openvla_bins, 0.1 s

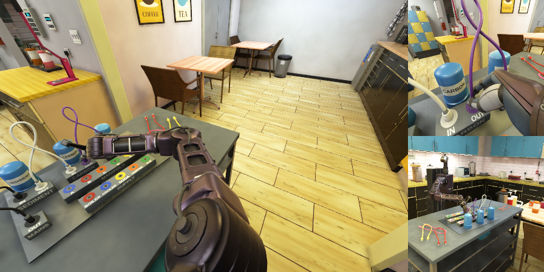R -458 79 621, -70 62 35, -14 -60 79, 0, tips 16 33 104, 18 49 106, 5 36 57, -8 34 51, -17 33 46. Base. Head -78 37. Camera 507, 0 -80 -60

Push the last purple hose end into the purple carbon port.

128 129 128 128 128 128 0 128 129 128 128 127 127 128 128 128 128 128 127 128 128 128 128 128 128 128 128
